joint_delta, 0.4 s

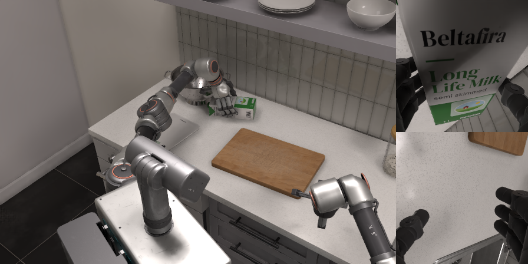R joints 76 34 -58 110 -114 84 -149, 570 -57 126, 49 37 -79, 63 47 62, 82, tips 0 -51 145, 23 48 147, 0 49 147, -23 49 147. L joints 82 52 -61 28 -95 74 13, 734 635 58, 45 -10 -89, 69 67 28, 85, tips 0 53 146, 23 -52 147, 0 -50 147, -23 -49 147. Torso joints 638. Base. Camera -225 -668 1149, 41 68 -61, 84 -55 -5

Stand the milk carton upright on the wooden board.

R500501500501500500500501t500500500i500500500m500500500r500500500 L500572494692494534629485t500471497i500520499m500517499r500516499 B500500500
